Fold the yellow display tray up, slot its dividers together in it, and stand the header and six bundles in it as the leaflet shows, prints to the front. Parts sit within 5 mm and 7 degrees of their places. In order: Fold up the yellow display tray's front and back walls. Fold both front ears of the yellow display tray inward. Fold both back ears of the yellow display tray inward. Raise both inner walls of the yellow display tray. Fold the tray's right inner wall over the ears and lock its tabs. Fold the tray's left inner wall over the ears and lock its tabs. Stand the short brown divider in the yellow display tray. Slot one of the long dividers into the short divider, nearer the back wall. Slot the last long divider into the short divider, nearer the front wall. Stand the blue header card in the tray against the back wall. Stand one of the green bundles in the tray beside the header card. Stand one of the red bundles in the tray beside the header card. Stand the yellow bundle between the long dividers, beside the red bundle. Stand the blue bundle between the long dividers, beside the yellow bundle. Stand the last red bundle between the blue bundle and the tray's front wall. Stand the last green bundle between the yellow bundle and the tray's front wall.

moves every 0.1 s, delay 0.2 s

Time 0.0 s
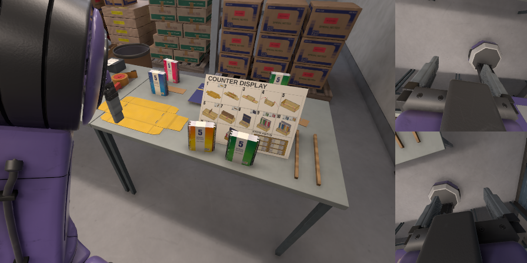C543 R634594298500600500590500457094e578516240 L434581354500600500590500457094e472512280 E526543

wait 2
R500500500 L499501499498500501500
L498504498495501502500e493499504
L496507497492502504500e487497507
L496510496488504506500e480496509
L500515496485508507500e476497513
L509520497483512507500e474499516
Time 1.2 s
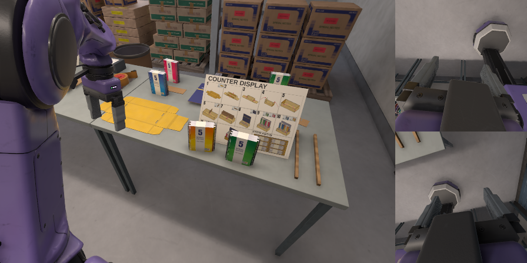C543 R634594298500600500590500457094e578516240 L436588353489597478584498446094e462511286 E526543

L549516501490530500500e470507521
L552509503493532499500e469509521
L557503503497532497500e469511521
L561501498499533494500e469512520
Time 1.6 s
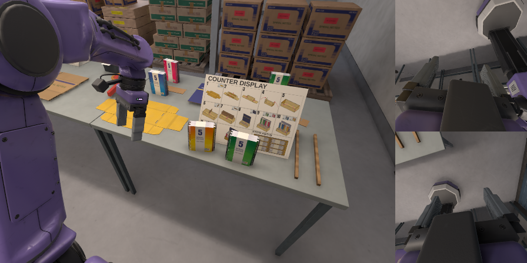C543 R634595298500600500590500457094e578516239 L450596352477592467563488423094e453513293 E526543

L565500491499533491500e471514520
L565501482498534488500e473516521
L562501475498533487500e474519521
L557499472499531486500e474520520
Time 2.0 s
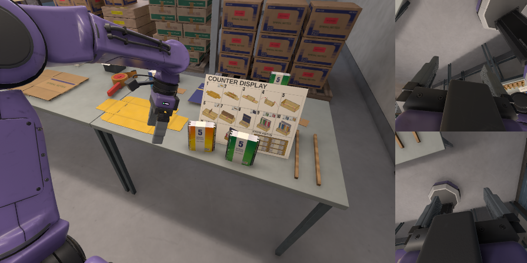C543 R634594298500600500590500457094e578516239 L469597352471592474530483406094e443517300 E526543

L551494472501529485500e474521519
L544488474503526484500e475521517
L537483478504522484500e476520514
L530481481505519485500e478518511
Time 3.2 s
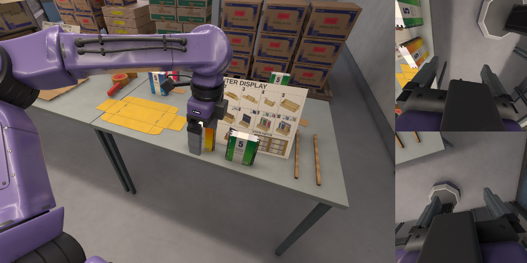C543 R634595298500600500590500457094e578516240 L504586336499600500457499410094e424532312 E526543

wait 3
R498502501500499501500
R492507503499496502500e505502499
R484514506497491504500e511503499
R474520509496485506500e517505498
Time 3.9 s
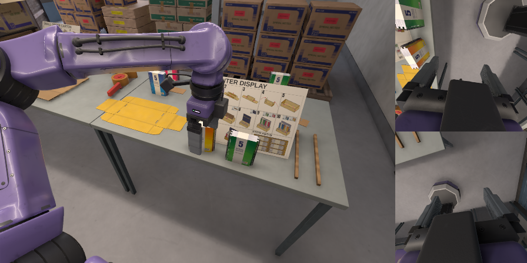C543 R634595298500600500590500457094e578516240 L504586335500600500457500410094e424532312 E526543

R464524512496479509500e523508497
R456525515496474510500e528511496
R450522518498470511500e533513494
R446515520500467510500e536515492
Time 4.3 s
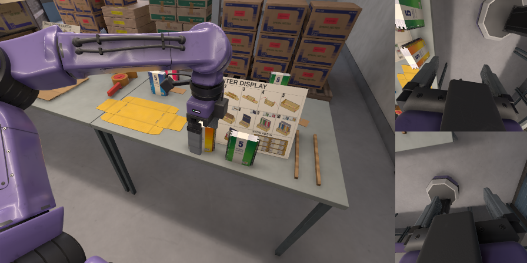C543 R627600300494600496595504470094e583517239 L504586335500600500457500410094e424532312 E526543

R442509514502463510500e537517489 L500500500
R438504502502457509500e537518484
R437499490502452508500e536518480
R441492484504450504500e535518478
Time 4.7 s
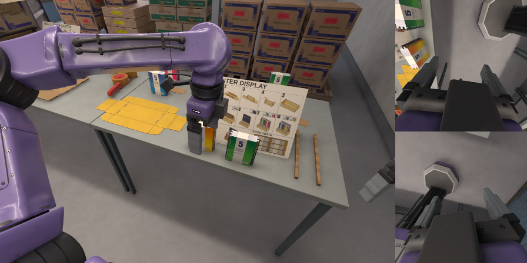C543 R609607306485598490599516507094e594522237 L504586335500600500457500410094e424532312 E526543

R451484483507452501500e532518477
R462478486510456497500e529517477
R472476489512461495500e524517479
R481476493512468494500e520515481
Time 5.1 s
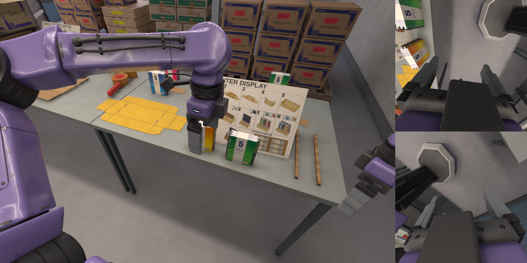C543 R589605302487598485579520558094e605527230 L504585335500600500457500410094e424532312 E526543

R488478496511476494500e515512485
R493483497508484495500e510508489
R496490499505491497500e506505494
hold
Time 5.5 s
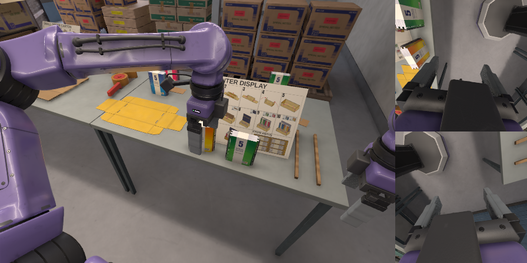C543 R582597299497600496550505586094e613532224 L504586335500600499457500410094e424532312 E526543

hold
R500500500
hold
R500500499500500500500
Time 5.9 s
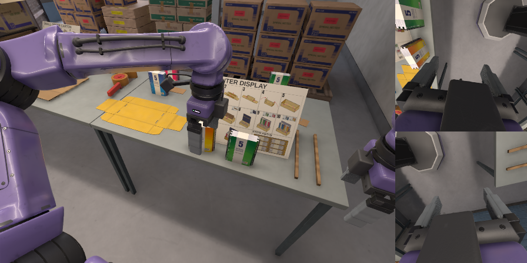C543 R581595299500600500543500590094e614534222 L504586335500600500457500410094e424532312 E526543

hold
B500500504
B500500511
B500500521
R499499501 B500500530
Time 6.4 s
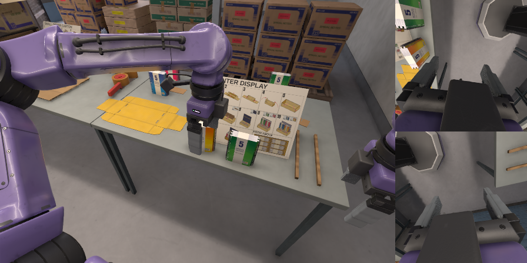C542 R581595299500600500543500590094e614534221 L504586335500600500457500410094e424532313 E526543

L498500500 B500500539
B500500547
B500500555
R499500500 L499500500 B500500561
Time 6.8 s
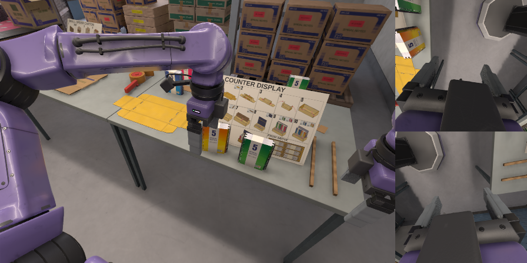C543 R581595299500600500543500590094e614534222 L504586335500600500457500410094e423532312 E526543

R499500500500499500500 B500500567
B500500572
R499500501 L499500500 B500500577
B500500581
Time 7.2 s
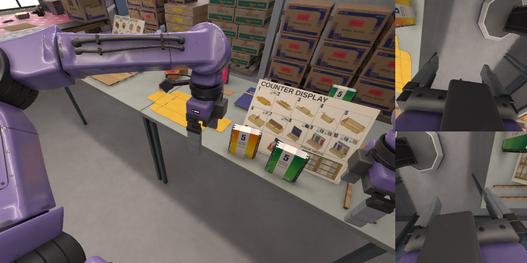C543 R581595299500600500543500590094e614534219 L504586335500600500457500410094e426532314 E526543

B500500584
B500500585
B500500586
B500500586
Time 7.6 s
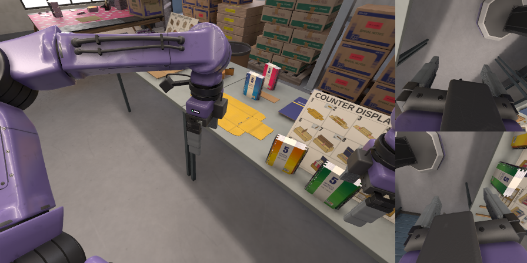C543 R580595299500600500543500590094e614534219 L504586335500600499457500410094e426532314 E526543

B500500584
B500500581
B500500578
B500500575
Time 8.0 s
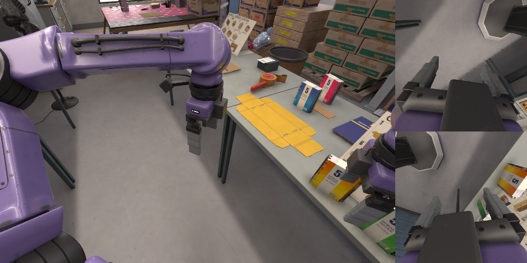C543 R580595299500600500543500590094e614534219 L504586335500600499457500410094e426532314 E526543

B500500569
B500500563
B500500556
R501500499 B500500549
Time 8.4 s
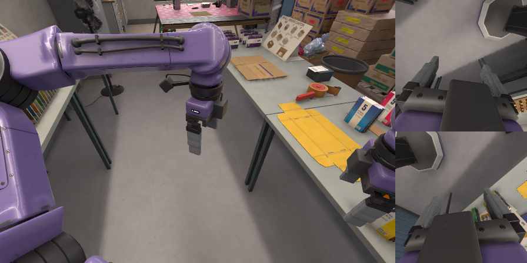C543 R581595299500600500543500590094e614534220 L504586335500600499457500410094e425532314 E526543

B500500541
B500500532
R501500499 L501500500 B500500523
B500500514
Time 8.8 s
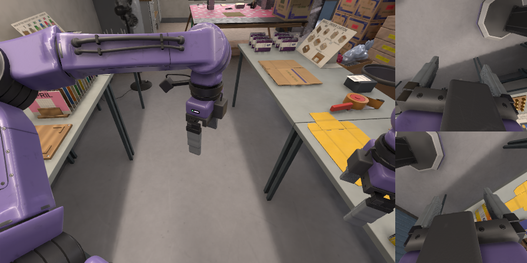C543 R581595299500600500543500590094e614534221 L504586335500600499457500410094e425532313 E526543

R501500498500501500500 L502500500
B504500501
B510500500
R501500501 L501500501 B517500500
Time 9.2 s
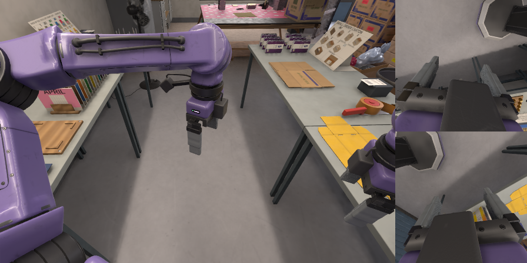C543 R581595299500600500543500590094e614534222 L504586336500600500457500410094e423532312 E526543

L501501502500500500500 B523500499
B530500499
B537500500
B543500500
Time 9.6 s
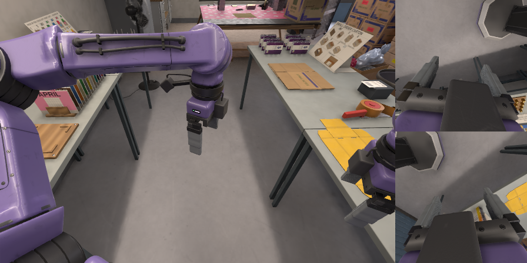C542 R581594299500600500543500590094e614534221 L504586336500600500457500410094e423532311 E526543

B548500500
B553500500
B558500500
B562500500
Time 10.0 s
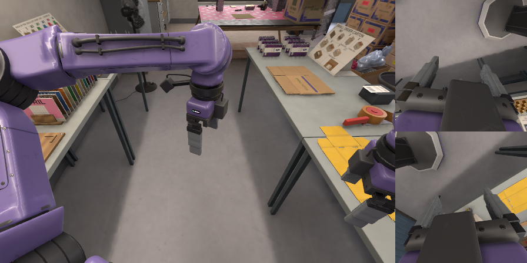C542 R581594299500600500543500590094e613534220 L504586335500600500457500410094e422532310 E526543

B566500500
B569500500
B572500500
B574500500
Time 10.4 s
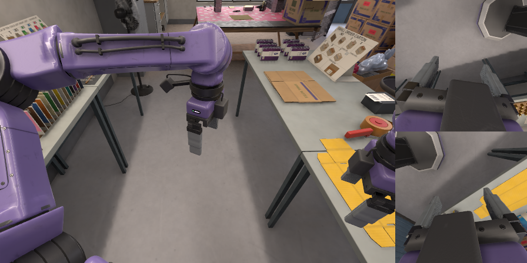C542 R581594299500600500543500590094e614534222 L504586335500600500457500410094e424532313 E526543

B575500500
B575500500
B576500500
B576500501
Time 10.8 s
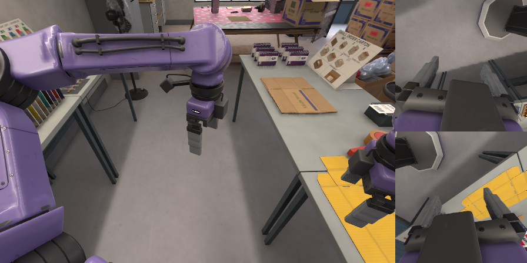C543 R581595299500600500543500590094e612534218 L504586335500600500457500410094e422532309 E526543

B575500501
B572500500
B570500500
B567500500
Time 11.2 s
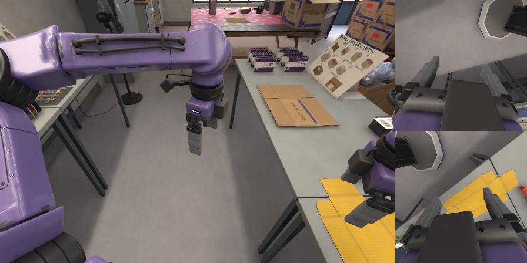C543 R581595299500600500543500590094e612533218 L504586335500600500457500410094e422532309 E526543

B564500500
B560500500
B555500500
B550500500
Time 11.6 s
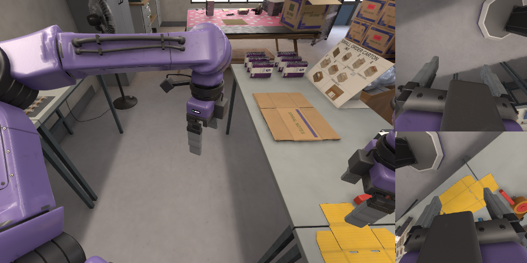C543 R581595299500600500543500590094e613534219 L504586335500600500457500410094e422532309 E526543

B544500500
B539500500
B533500500
B526500500
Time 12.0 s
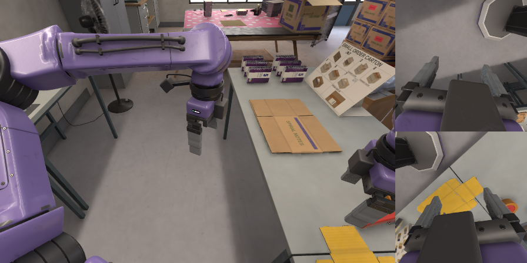C543 R581595299500600500543500590094e613533220 L504586335500600500457500410094e422532310 E526543

B519500500
B513500500
hold
B501500497
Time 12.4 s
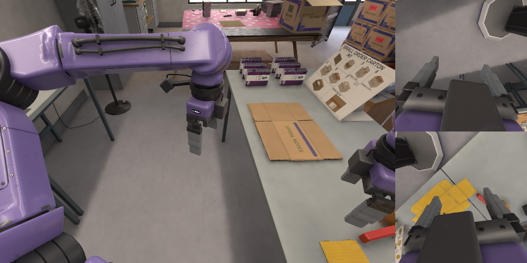C543 R581595299500600500543500590094e613533221 L504586335500600500457500410094e423532311 E526543

B500500489
B500500479
B500500469
R502501500 L502500501 B500500461
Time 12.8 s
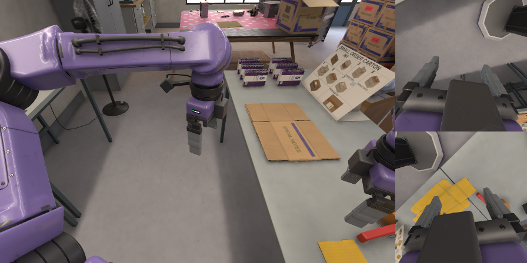C542 R581594299500600500543500590094e614534223 L504586335500600500457500410094e423532312 E526543

L502500500 B500500452
B500500445
B500500437
R501500499 B500500431
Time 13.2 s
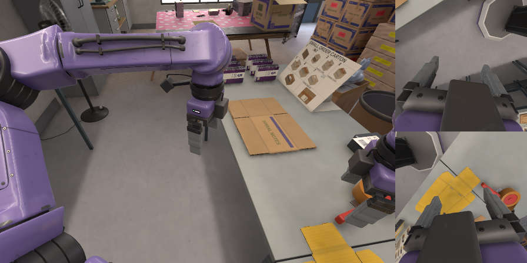C543 R581595299500600500543500590094e614534224 L504586335500600500457500410094e422532311 E526543

R501500499 B500500426
L501499499 B500500422
B500500419
B500500416
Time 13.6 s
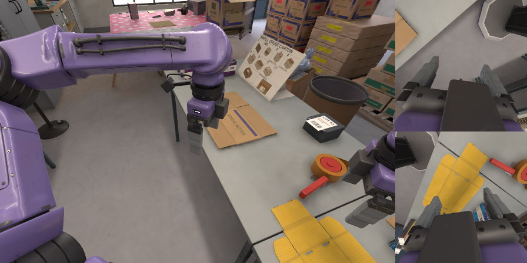C543 R581595298500600500543500590094e614534225 L504586335500600500457500410094e421532310 E526543

B500500415
L500500500 B500500415
B500500416
B500500418
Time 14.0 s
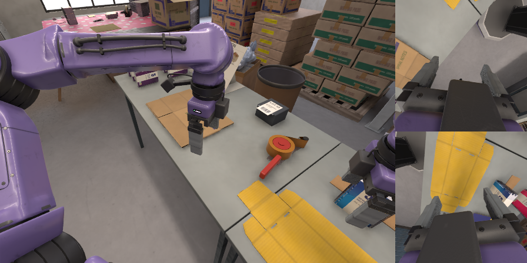C543 R581595298500600500543500590094e614534225 L505585335500600500457500410094e421532310 E526543

B500500421
B500500426
B500500431
B500500437
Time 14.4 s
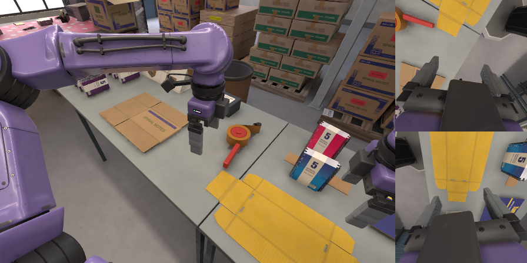C543 R581595298500600500543500590094e614534221 L505586335500600500457500410094e424532312 E526543

L499500500 B500500444
B500500452
B500500460
B500500469
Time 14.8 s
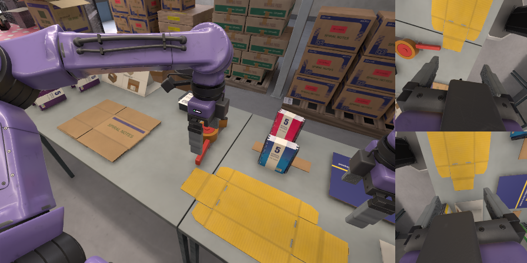C543 R581595298500600500543500590094e614534224 L505586335500600500457500410094e422532311 E526543

R499500501 L499500500 B500500479
L498500500 B500500488
R498500501
hold
